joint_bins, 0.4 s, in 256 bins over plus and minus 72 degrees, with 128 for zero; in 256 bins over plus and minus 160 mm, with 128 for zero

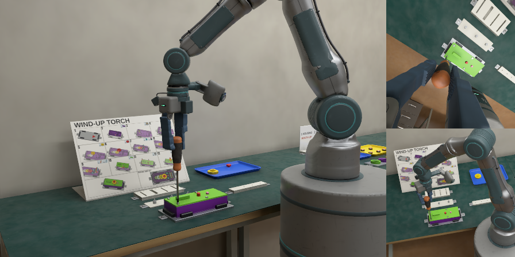R joints -47 14 117 -1 48 -143, 343 326 1024, 1 0 -100, 17 -98 0, 32. Torso joints 182. Base. Camera -553 1026 1245, 76 -64 -15, -65 -76 -2

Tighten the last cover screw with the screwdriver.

125 127 130 127 128 220 63 128 128 128 128
